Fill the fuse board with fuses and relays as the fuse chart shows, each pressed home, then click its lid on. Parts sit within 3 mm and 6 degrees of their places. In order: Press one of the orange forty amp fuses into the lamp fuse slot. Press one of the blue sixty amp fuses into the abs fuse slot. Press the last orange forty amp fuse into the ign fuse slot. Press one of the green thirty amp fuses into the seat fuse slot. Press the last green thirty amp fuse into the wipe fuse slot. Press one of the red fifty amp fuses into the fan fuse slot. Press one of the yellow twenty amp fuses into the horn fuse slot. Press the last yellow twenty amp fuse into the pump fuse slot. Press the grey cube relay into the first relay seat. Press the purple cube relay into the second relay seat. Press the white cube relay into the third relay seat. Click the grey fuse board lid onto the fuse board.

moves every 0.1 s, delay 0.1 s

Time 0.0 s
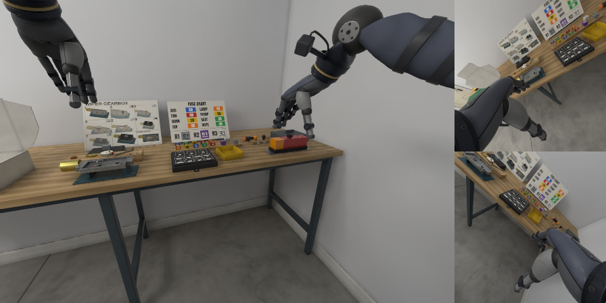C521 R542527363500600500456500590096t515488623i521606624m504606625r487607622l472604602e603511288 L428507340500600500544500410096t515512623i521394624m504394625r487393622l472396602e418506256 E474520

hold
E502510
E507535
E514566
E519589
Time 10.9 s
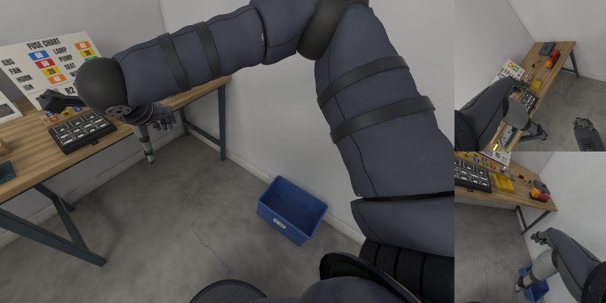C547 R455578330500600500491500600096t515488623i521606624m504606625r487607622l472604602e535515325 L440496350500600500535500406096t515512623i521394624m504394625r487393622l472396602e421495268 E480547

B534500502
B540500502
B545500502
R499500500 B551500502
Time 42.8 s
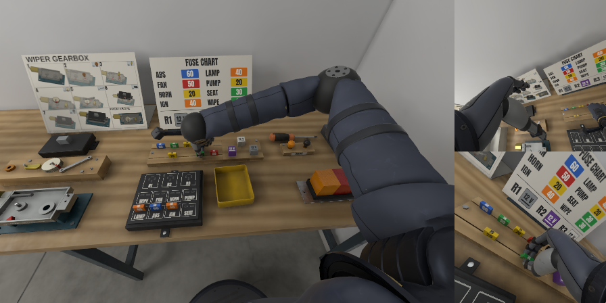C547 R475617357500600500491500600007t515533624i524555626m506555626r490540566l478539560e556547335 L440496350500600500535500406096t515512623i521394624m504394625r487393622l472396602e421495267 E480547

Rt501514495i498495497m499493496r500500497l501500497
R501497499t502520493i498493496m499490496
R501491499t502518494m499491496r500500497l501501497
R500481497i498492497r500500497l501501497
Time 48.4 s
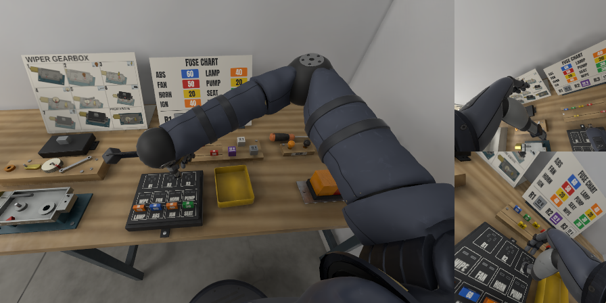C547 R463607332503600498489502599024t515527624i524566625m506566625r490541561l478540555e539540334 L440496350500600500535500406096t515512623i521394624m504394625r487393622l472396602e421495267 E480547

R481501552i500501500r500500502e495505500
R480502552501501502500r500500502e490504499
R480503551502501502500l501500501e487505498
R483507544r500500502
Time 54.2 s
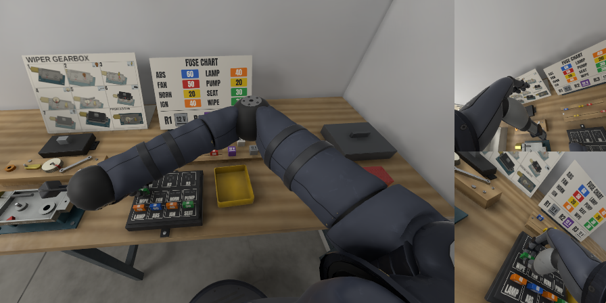C547 R439612315499600503491497600003t516537624i525555625m507555625r490543556l478542551e513558326 L440496350500600500535500406096t515512623i521394624m504394625r487393622l472396602e421495268 E480547

R500512500r500501499
R500516500i493474485l500500499
R500520500t507546469i494475486m497477485e499515498
R500519500e499515498
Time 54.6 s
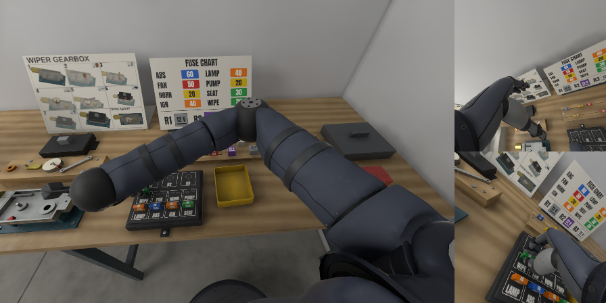C547 R439613315498600504491496600002t516538623i524555625m507555625r490543556l479542551e512559327 L440496350500600500535500406096t515512623i521394624m504394625r487393622l472396602e420495268 E480547

Re500510499
hold
hold
R500507501t505537480i496481491m498482490
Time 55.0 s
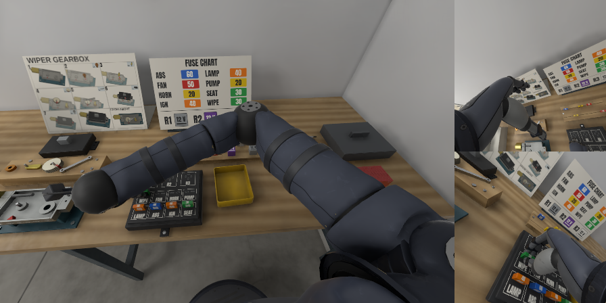C547 R438614315498600504492496600002t515538623i524555625m507555624r490543556l478542551e512561327 L440496350500600500535500406096t515512623i521394624m504394625r487393622l472396602e420495268 E480547

R500499501t501514495i499493497m499493497
R500491501t500499500i500501500m500501500
R503484503t500498500i501502500m501502500
R513480511t500498499i500503500m500503499e514483508
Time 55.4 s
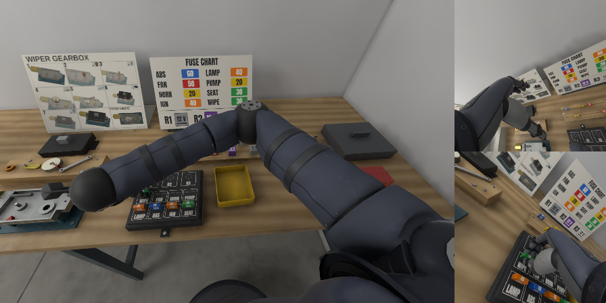C547 R439613315499600503491497600005t515535624i524555625m506555625r490543556l478542551e513560326 L440496350500600500535500406096t515512623i521394624m504394625r487393622l472396602e422495267 E480547

R525484521t500499499i500505500m500504500e526476513
R535492531t500492500i500509500m500509500r500498503l500498504e540480516
R540498536499500499500i500508500m500508501r500499503l500499503e548490516
R543501537t500495501m500506501r500498506l501498506e553497514
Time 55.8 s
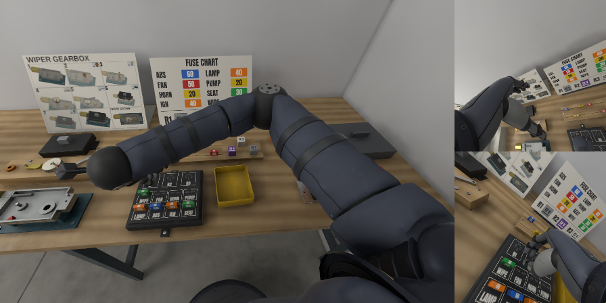C547 R448607323499600503491497600014t515532623i524561625m507560624r490543557l478541552e524552331 L440496350500600500535500406096t515512623i521394624m504394625r487393622l472396602e421495268 E480547

R543500536499501500500r500499504e554497510
R542500536499501500500l500500503
R541500536499500499500r500500502l500500502
R541501537499500499500r500500502l500500502
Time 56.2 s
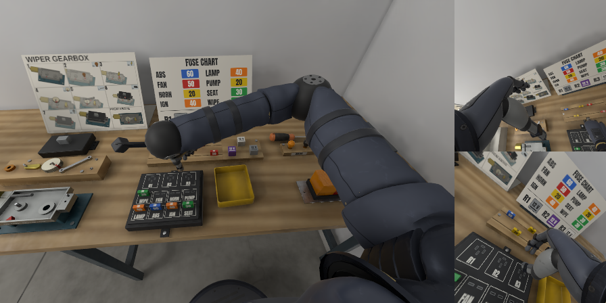C547 R466607339499600501492499600024t515527624i524566625m507566625r490541562l479539557e546551336 L440496350500600500535500406096t515512623i521394624m504394625r487393622l472396602e421495268 E480547

R540503535r500500502
R535506530r500500502
R528509524
R517511515500500500500r500499501
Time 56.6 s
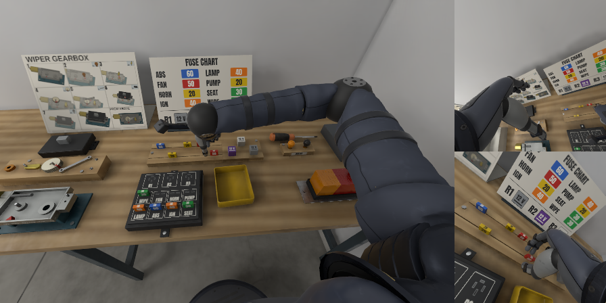C547 R483608354500600500492500600024t515527624i524566625m507566625r490541565l478539559e566552334 L440496350500600500535500406096t515512623i521394624m504394625r487393622l472396602e421495267 E480547

R508510507
R502506502
hold
hold
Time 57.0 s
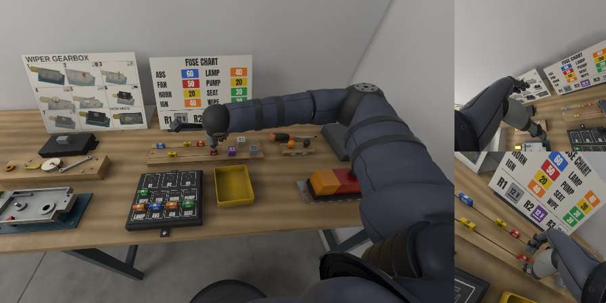C547 R488612358500600500492500600024t515527624i524566625m507566625r490540566l478539559e571554333 L440496350500600500535500406096t515512623i521394624m504394625r487393622l472396602e421495267 E480547

hold
R500506500500501500500t500505500i500497500m500496500
R500512500500503500500t500506500i500496500m500495500
R500513500m500495500
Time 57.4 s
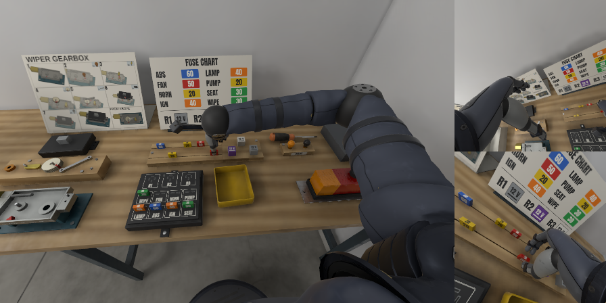C547 R488613358500600500493500600020t515529625i524565625m507564625r490540566l478539559e571555333 L440496350500600500535500406096t515512623i521394624m504394625r487393622l472396602e421495268 E480547

R500511500t500505500i500496500m500495500
Rt500505500i500496500m500495500
R501502500t500505500i500496500m500495500
Rt500505500i500496500m500495500
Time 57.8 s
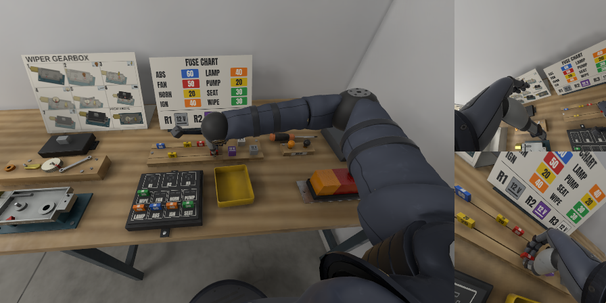C547 R488617358500600500495500600009t515535625i524560625m507558625r490540566l478539559e570557333 L440496350500600500535500406096t515512623i521394624m504394625r487393622l472396602e421495267 E480547

R500500500t500500499i500496501m500499500
Rt500500499i500496500
Rt500507498i500499499m499496498
Rt501515496i499497498m499493497r500501498l501500498
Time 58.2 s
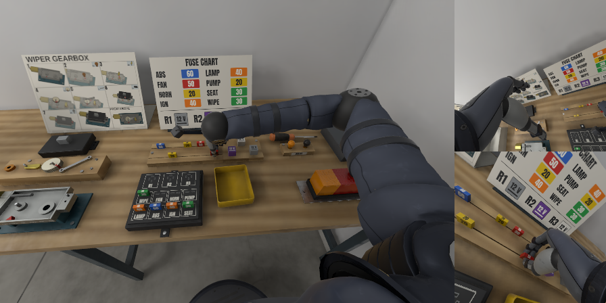C547 R488617358500600500495500600007t515535624i524556626m507557626r490540566l478539559e570557333 L440496350500600500535500406096t515512623i521394624m504394625r487393622l472396602e421495267 E480547

Rt502521493i498494497m499490496r500500497
R500495500t502520493i498492497r500500497l501500497
R500489499m499489495r500500497
R498480497r500500497l501500498
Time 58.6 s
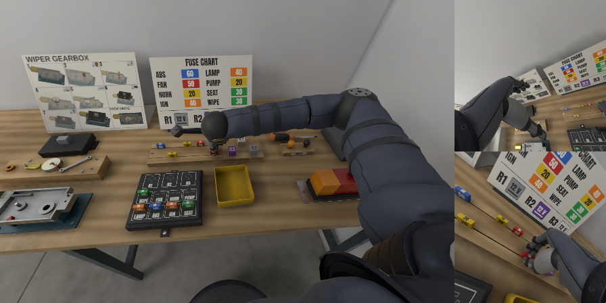C547 R488616358500600500495500600004t515538624i523557625m506557626r490540563l479539557e570557333 L440496350500600500535500406096t515512623i521394624m504394625r487393622l472396602e421495267 E480547

R493475493r500500497l500500498
R482481481i499491497r500500497l500500498e482489504
R473490469e470493505
R466497462501499500500r500501497l500501498e461498505
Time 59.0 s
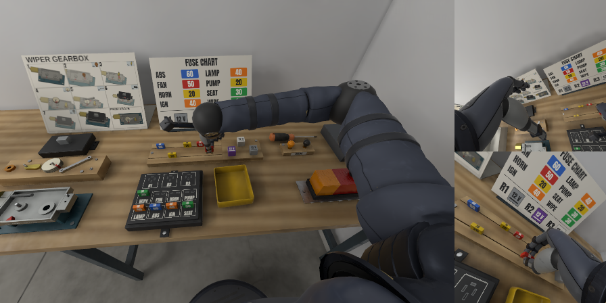C547 R483608352500600500495500600004t515538624i524557625m506556626r490540559l479539554e567554334 L440496350500600500535500406096t515512623i521394624m504394625r487393622l472396602e421495267 E480547

R464499460
R463500459501499500500
R464500459501499500500r499501499l500501499
R464501459e450502495
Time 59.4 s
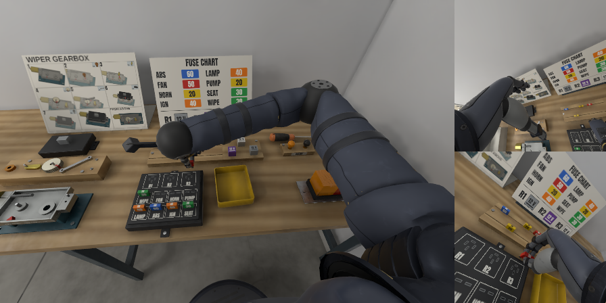C547 R468608335500600502493498600004t515538624i524557625m506556626r490541557l479540552e549554336 L440497350500600500535500406096t515512623i521394624m504394625r487393622l472396602e421495267 E480547

R465501460500499500500e451498492
R469501465r500502499l500501499e456492490
R475502472e465490490
R484504482e475495491
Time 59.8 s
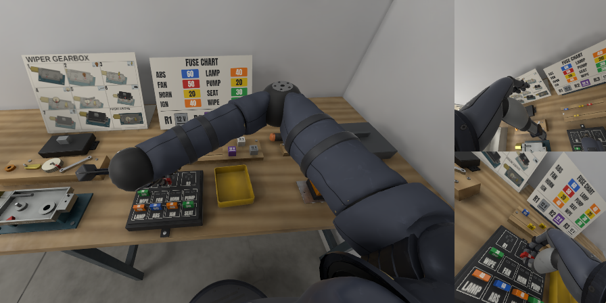C547 R454608319500600502492498600004t515538624i524557625m506556626r490542556l478542551e528553332 L440497350500600500535500406096t515512623i521394624m504394625r487393622l472396602e421495267 E480547

R492505490
R497503496
hold
hold
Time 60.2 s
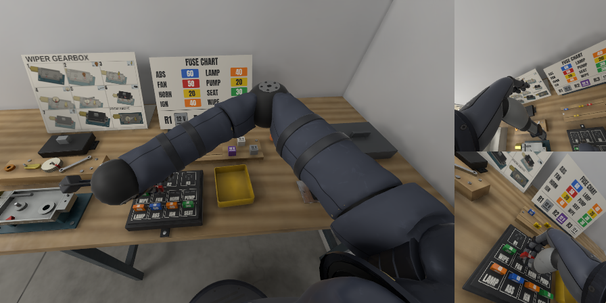C547 R450609315500600502492498600004t515538624i524557625m506556626r490543556l478542551e521552330 L440496350500600500535500406096t515512623i521394624m504394625r487393622l472396602e421495267 E480547

hold
R500501500501499499500
R500503500501498499500
R500504500
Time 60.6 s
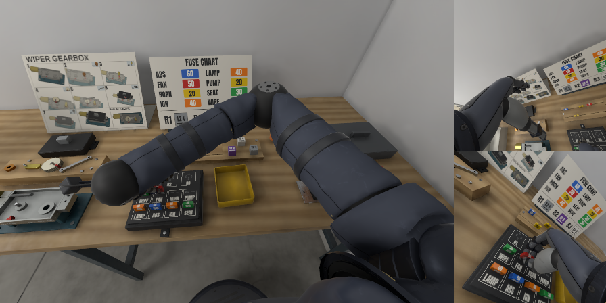C547 R450610315501600503491497600004t515538624i524557625m506556626r490543556l478542551e521552330 L440496350500600500535500406096t515512623i521394624m504394625r487393622l472396602e421495268 E480547

R500505500
R500505500
R500506500
hold
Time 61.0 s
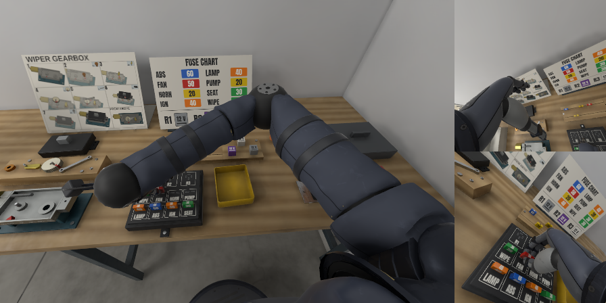C547 R450611316501600503490497599004t515538624i524557625m506556626r490543556l478542551e521553330 L440496350500600500535500406096t515512623i521394624m504394625r487393622l472396602e421495268 E480547

hold
hold
R500502500t503530486i496485493m499483491r500500501l501499501
R500503500t506544473i495477488m498476485
R500507500t508547468i495475486m498474483
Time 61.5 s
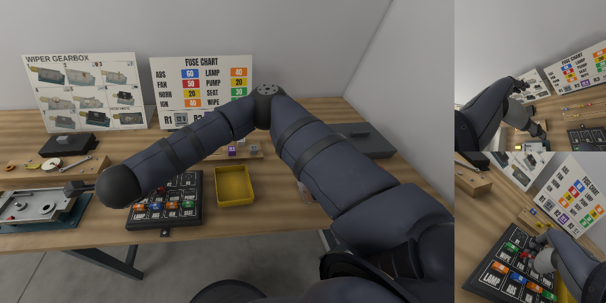C547 R450612316500600503490497599003t515538624i523556625m507556626r490543556l478542551e521553330 L440496350500600500535500406096t515512623i521394624m504394625r487393622l472396602e421495268 E480547

R500512500t508547468r500500499
R500515500l500501499
R500517500
R500516500t508548467i495477488m498475484
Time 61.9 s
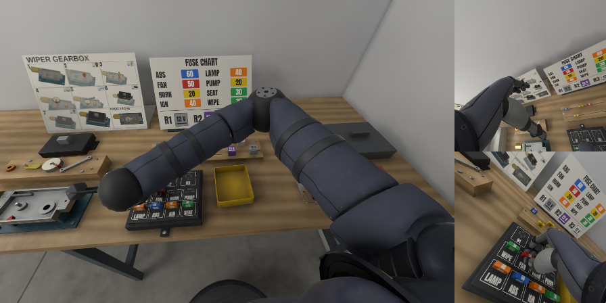C547 R450614316500600504490496599002t515539624i523556625m506556625r490543556l478542551e520555330 L440496350500600500535500406096t515512623i521394624m504394625r487393622l472396602e421495268 E480547

hold
hold
R500507501t506538478i496482492m498481489
R500499501t501514495i498494498m499493497
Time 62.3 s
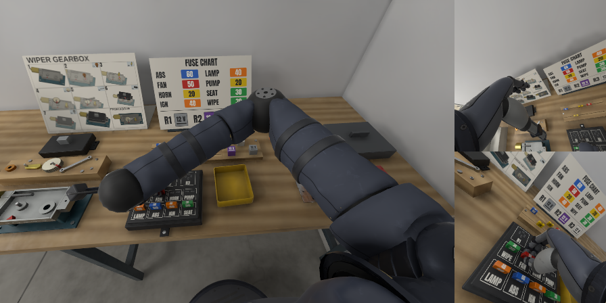C547 R450614316500600504491496599002t515539624i524556625m506556625r490543556l478542551e520555331 L440496350500600500535500406096t515512623i521394624m504394625r487393622l472396602e421495268 E480547

R500491501t499500500i499501500m499500500
R499484503t499499500i498502500m499502500e502489501
R500480515500500500500t499498499i500503499m500503499e508485503
R501484530t500499499i500505500m500505500e515487505
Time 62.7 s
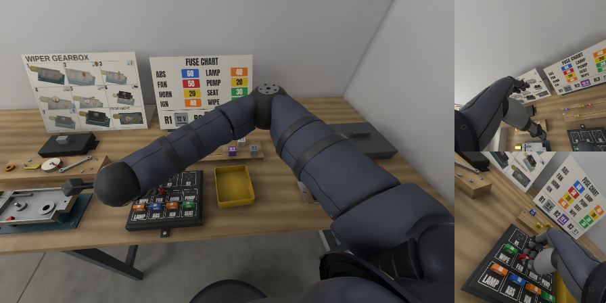C547 R450610316501600503490497599007t515535625i525557625m506557625r490543556l478542551e521553330 L440496350500600500535500406096t515512623i521394624m504394625r487393622l472396602e422495267 E480547

R501492545499501500500t500491500i499510501m500509501r500498504l500498503e521493507
R501498553498501501500i499507501r500499504l500499503e520498506
R501501555m500505500r500498507l501498505e518500505
R501503552499500501500i500501500l500499502e515502504
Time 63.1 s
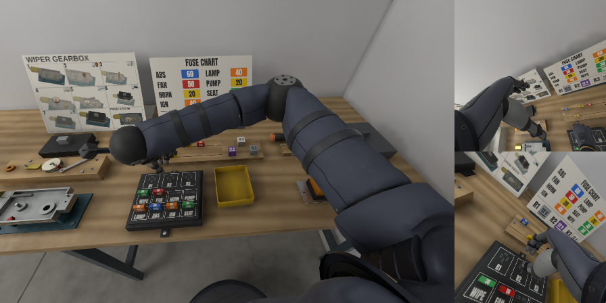C547 R450607336501600501491499600023t515528624i524566625m506565626r490541559l478541553e529550332 L440496350500600500535500406096t515512623i521394624m504394625r487393622l472396602e421495267 E480547

R501505544r500500504l500500502
R501509535500501500500r500500502l501499503
R500512521r500500502
R500511510l501499503
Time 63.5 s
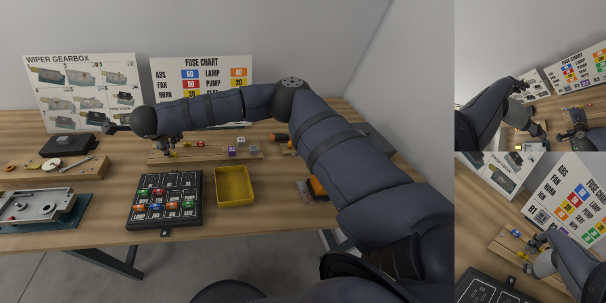C547 R451610354501600500492500600025t515527624i524566625m506566625r490541564l479539557e533551334 L440496350500600500535500406096t515512623i521394624m504394625r487393622l472396602e421495268 E480547

R500506503r500500501
Rr500500501
hold
hold
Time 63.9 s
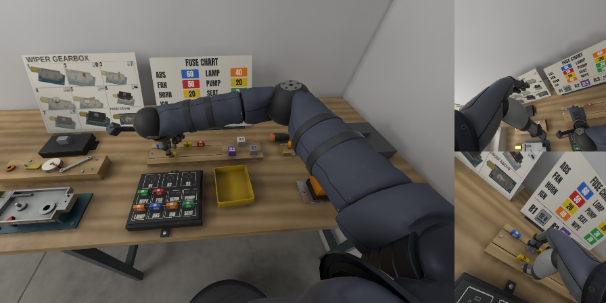C547 R451612355500600500492500600025t515526624i524566625m506566625r490540566l479539559e533553334 L440496350500600500535500406096t515512623i521394624m504394625r487393622l472396602e421495268 E480547

R500506500500499500500t500505500i500496500m500496500
R501512501500498500500i500495500m500495500
R501513501t500505500i500495500m500495500
R500510500t500505500i500495500m500495500
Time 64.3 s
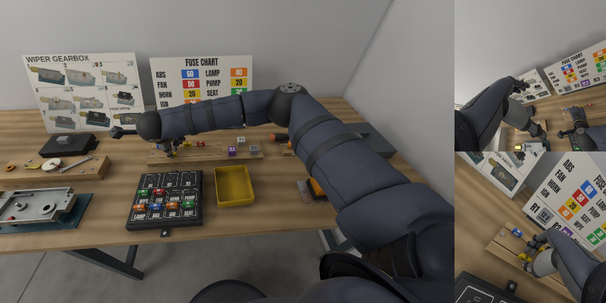C547 R451615355500600500490500600017t515530624i524563625m506563625r490540566l479539559e533555334 L440496350500600500535500406096t515512623i521394624m504394625r487393622l472396602e421495267 E480547

R500506500t500504500i500495500m500495500
Rt500504500i500495500m500495500
Rt500505500i500495500m500495500
Rt500503500i500494500m500495500
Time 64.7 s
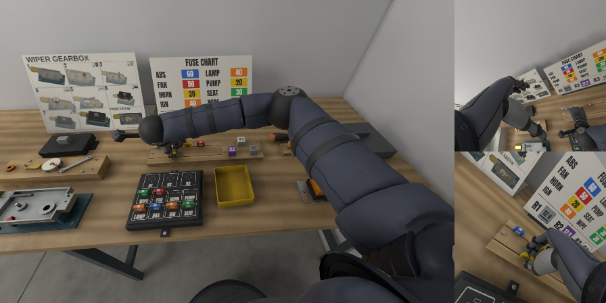C547 R451617355500600500490500600007t515535625i524557626m506557626r490540566l479539559e533556334 L440496350500600500535500406096t515512623i521394624m504394625r487393622l472396602e421495267 E480547

Rt500504499i499498499m500498499
Rt501511496i498496498m500496497r500500498l500501498
Rt502519493i498493497m500493496r500500497l500500497
R500499499t502519492i498491496m499492495
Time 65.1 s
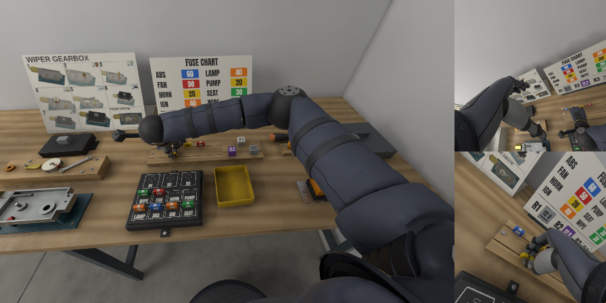C547 R451617355500600500490500600005t515536624i523556626m506556625r490540565l479539558e533556334 L440496350500600500535500406096t515512623i521394624m504394625r487393622l472396602e421495267 E480547

R500495499t502519493i498490496m499491496r500500497l501500498
R500490499r500500497l501501498
R500482498l501501498e502488501
R502476493r500500497l500500498e504485501
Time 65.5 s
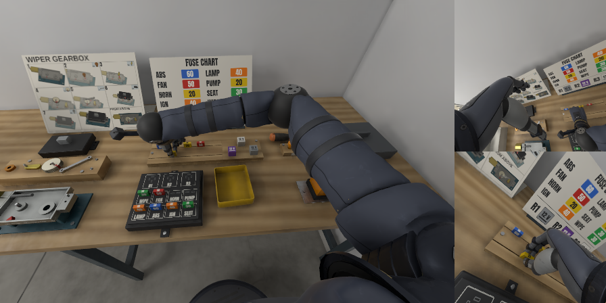C547 R451615355500600500491500600004t515537624i523556625m506556625r490540561l479540555e534555334 L440496350500600500535500406096t515512623i521394624m504394625r487393622l472396602e421495267 E480547

R505480480e506488501
R509489466r500500497l500500498e506494501
R511496456501500500500e501497500
R513499452501501500500e500498500
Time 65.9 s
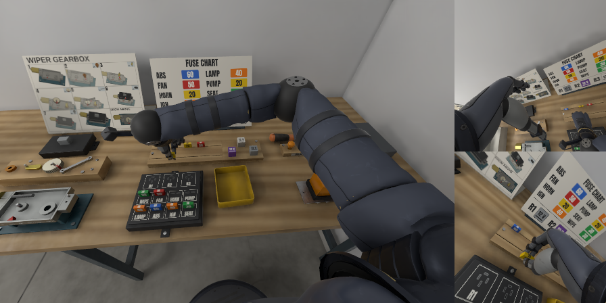C547 R454608345500600501490499600004t515537624i523556625m506556625r490540559l479540553e535551334 L440497350500600500535500406096t515512623i521394624m504394625r487393622l472396602e420495267 E480547

R513500450501501500500r499501498l500501499e495500499
R512501452501501500500e491501498
R510502459e490502498
R508503467r500502499l500501499e489503497
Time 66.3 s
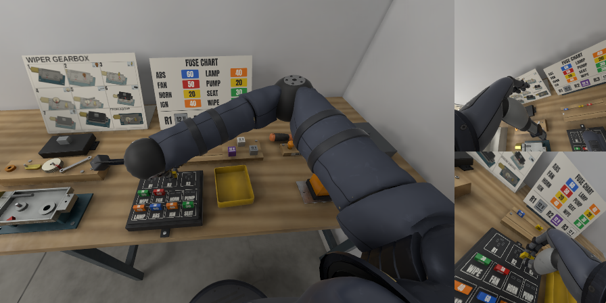C547 R459608325499600503492497600004t515537624i523556625m506556625r490541557l479541552e534550334 L440497350500600500535500406096t515512623i521394624m504394625r487393622l472396602e421495268 E480547

R505505478e492501498
R504505488e494497498
R502503495e497495499
hold
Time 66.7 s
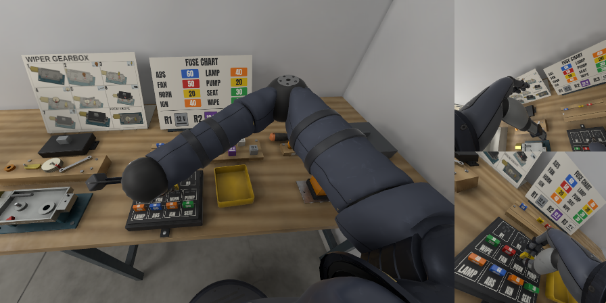C547 R461609317500600503492497600004t515537624i523556625m506556625r490543556l478542551e531550333 L440496350500600500535500406096t515512623i521394624m504394625r487393622l472396602e421495267 E480547

hold
hold
R500501500501500500500
R500503500502500500500
R500504499
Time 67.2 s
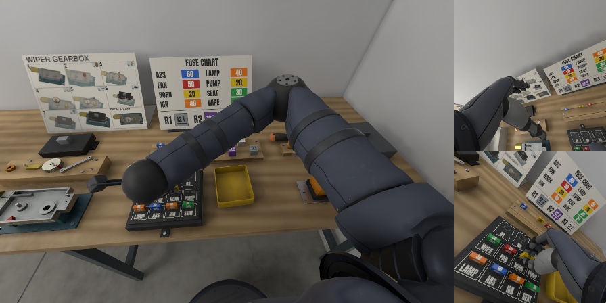C547 R461610316500600503492497600004t515537624i523556625m506556625r490543556l478542551e530550333 L440497350500600500535500406096t515512623i521394624m504394625r487393622l472396602e421495267 E480547

R500505499501500500500
R500505500
R500506500
hold
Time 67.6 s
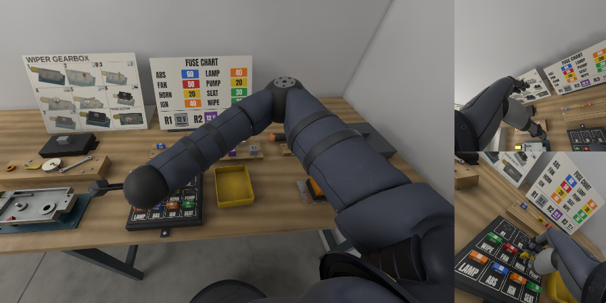C547 R461612316500600505492495600004t515537624i523556625m506556625r490543556l478542551e529551333 L440497350500600500535500406096t515512623i521394624m504394625r487393622l472396602e421495268 E480547

hold
R500502500
hold
Rt503523491i498488495m499488494
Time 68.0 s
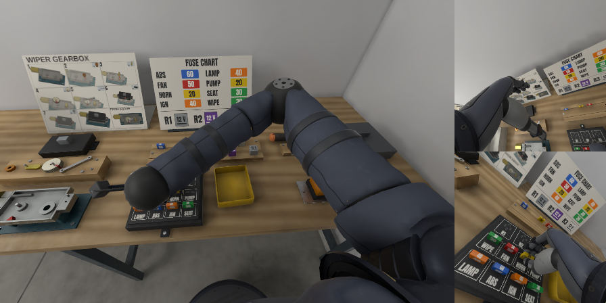C547 R461612316500600505492495600004t515537624i523556625m506556625r490543556l478542551e529551333 L440497350500600500535500406096t515512623i521394624m504394625r487393622l472396602e421495268 E480547

R500502500t505537480i496480491m499481489r500500501l500500501
R500503500t508547470i494475487m498475484
R500507500t508547469
R500512500r500500499
R500515499l500500499
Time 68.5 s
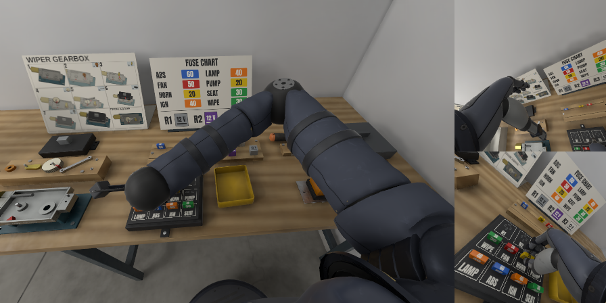C547 R461613317499600505492495600002t515538624i524555625m506555625r490543557l478542552e529552333 L440496350500600500535500406096t515512623i521394624m504394625r487393622l472396602e421495268 E480547

R500518500r500501499
R500515500499499499500
hold
R499515500
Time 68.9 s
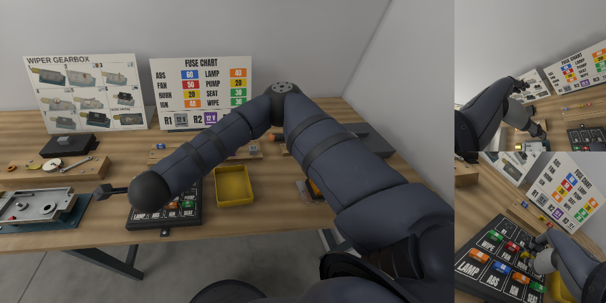C547 R461615317499600506492494599002t515538624i525555625m506555625r490543556l478542551e529553334 L440496350500600500535500406096t515512623i521394624m504394625r487393622l472396602e420495268 E480547

hold
R500514500t506537480i495481491m498481490
R499507500t502514495i498493497m499493497
R500499500t500499500i501500500m500501500
